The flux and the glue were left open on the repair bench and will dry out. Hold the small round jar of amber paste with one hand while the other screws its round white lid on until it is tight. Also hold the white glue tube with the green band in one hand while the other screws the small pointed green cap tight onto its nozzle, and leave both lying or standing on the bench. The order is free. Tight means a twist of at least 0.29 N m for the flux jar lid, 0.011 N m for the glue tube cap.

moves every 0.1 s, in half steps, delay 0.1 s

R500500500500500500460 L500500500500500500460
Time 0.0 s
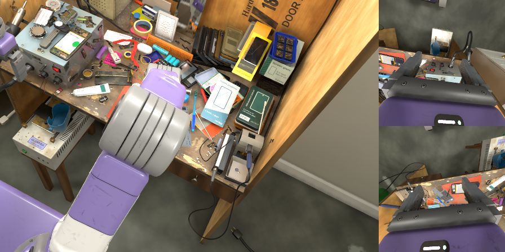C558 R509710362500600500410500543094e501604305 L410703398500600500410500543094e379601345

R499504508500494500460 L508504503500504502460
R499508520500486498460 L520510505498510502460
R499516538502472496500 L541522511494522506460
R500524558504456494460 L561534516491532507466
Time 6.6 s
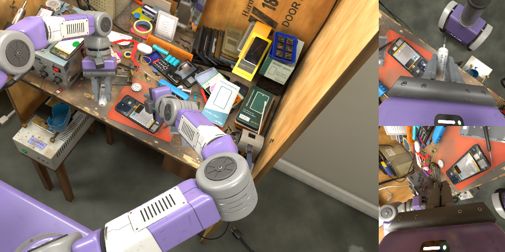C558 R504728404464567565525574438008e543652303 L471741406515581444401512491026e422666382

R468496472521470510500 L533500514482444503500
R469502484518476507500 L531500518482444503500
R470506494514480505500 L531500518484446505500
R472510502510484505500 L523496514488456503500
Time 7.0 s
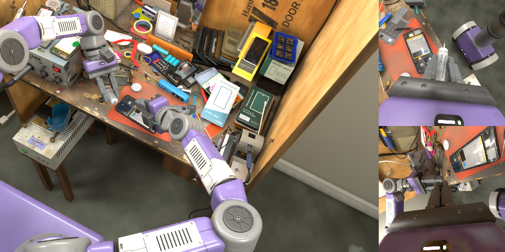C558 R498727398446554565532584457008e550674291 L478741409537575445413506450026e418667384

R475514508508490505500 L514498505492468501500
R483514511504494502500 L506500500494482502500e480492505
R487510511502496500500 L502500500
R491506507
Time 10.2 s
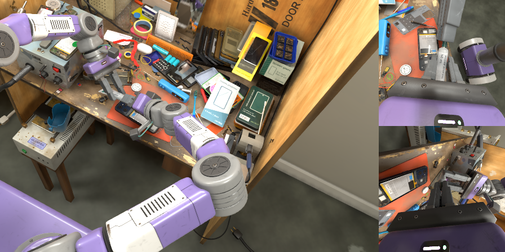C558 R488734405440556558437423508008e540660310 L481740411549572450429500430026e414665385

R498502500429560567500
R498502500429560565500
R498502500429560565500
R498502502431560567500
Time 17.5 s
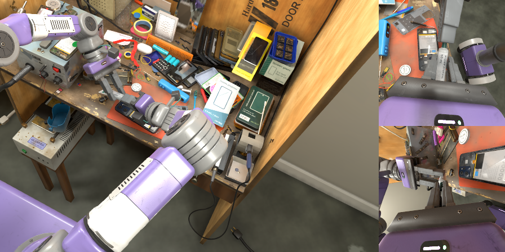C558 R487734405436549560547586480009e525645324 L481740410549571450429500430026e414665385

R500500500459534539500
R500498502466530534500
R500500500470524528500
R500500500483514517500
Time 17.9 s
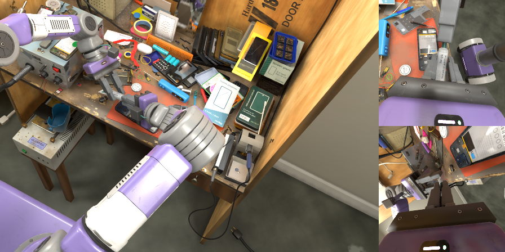C558 R487734405438549561513583446008e524644325 L481740411549571450429500430026e414665385

R500500500493506508500
hold
hold
hold
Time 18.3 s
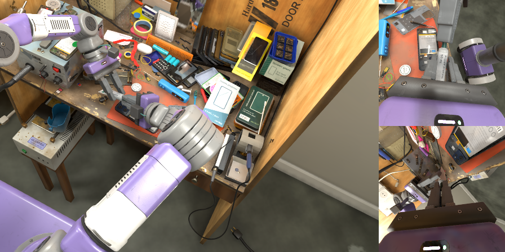C558 R487734405438549561503579439008e523644325 L481740410549571450429500430026e414665385

hold
R498500500500500500522
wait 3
R500500500
hold
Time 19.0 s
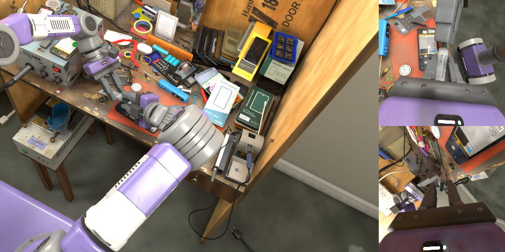C558 R487734405438549561503579439030e523644325 L481740410549571450429500430026e414665385

R504496496
R511490491
R521484481504500498516 L498500500502504500500
R528480472511498493500 L496500500504514500500
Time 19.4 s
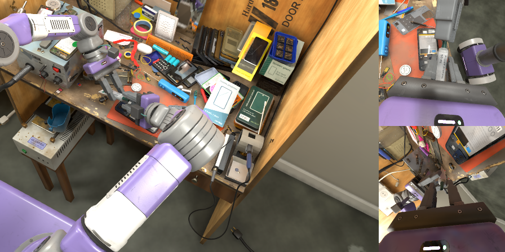C558 R488733404438549561503579439030e523643325 L481740410549571450429500430026e414665385

R528484472523496482500 L488500497508526499500
R520492479538494469500 L481500491512538497500
R511502485549492459500 L475500486514546497500
R505506488553492456500 L475502484512546497500
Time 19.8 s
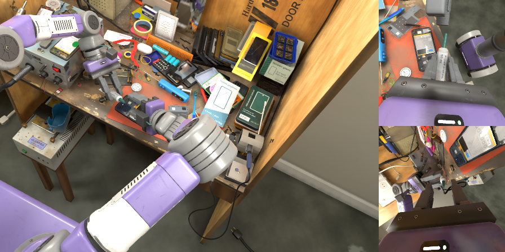C558 R493730399443546568515587453046e529640318 L479740410541574446418505444026e417667384

R503508490553492456500e521528489 L475502486512544497500
R499510492554494452500e510526503 L475500488514544497500
R494510494554496446500e503526510 L474500492514546497500
R492510493554500440500e499532518 L474500494514548497500
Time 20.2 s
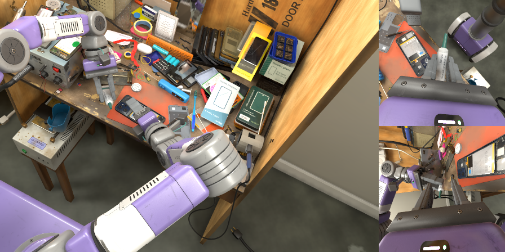C558 R494731397453535581546588489046e534645314 L473740407524579443404511475026e420666383

R490510493555502434500 L474502498514552497500
R484510497553506430500 L476500504516554497500
R480514503551508429500 L479502509516554497500
R477516512547510433500 L481502515516554497500
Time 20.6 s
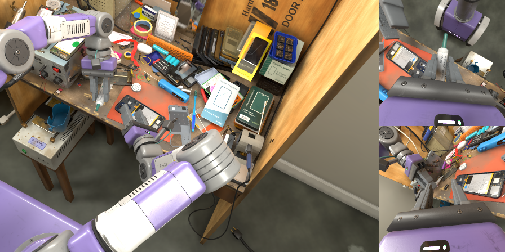C558 R491733395467519592581556517046e533653320 L468741407505584447402514513026e423665382

R472520522540512439500 L482502521516554497500
R472518526530510450500 L482506527516554495500
R478514521521508463500 L480512533516554495500
R487506513512506479500 L475522540516556497500
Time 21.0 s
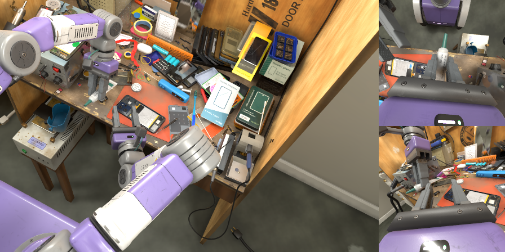C558 R486737399479504598597511520046e526667329 L464741411489590459415513552026e427663380

L473530548518556497500
R498500502502500498500 L468534550518554495500
L463534543516552495500
L462538531514546497500
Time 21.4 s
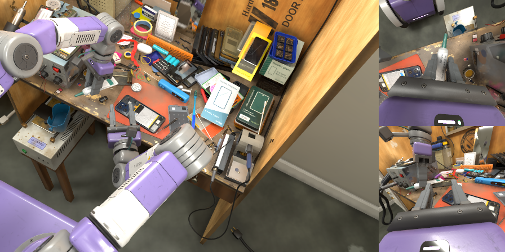C558 R484738401482500598598500518046e524670331 L458747420478595477443506582026e427663380

L467540520510534499500
L477538510506520498500
L486534503
L492526497502502500500
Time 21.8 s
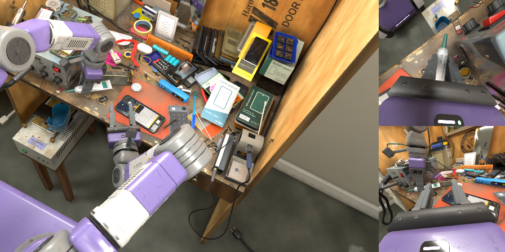C558 R484738401482500598598500518046e524670331 L452755425476597491467501594026e424661381

L496516498
L498508498
hold
L500500500
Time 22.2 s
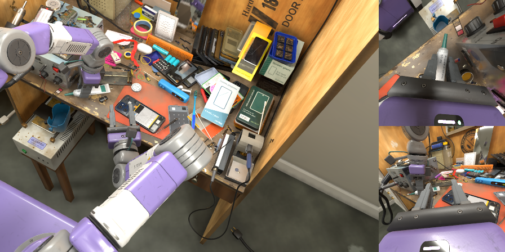C558 R484738401482500598598500518046e524670331 L450759425475597492468500595026e424663381

hold
hold
L500500500500500500514
hold
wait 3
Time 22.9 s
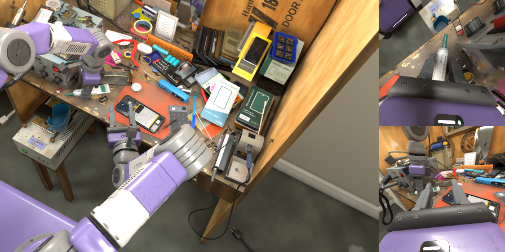C558 R484738401482500598598500518046e524670331 L450759425475597492468500595040e424663381

hold
L502494500
L504484502
L508474503502494500500
L512468505504486498500
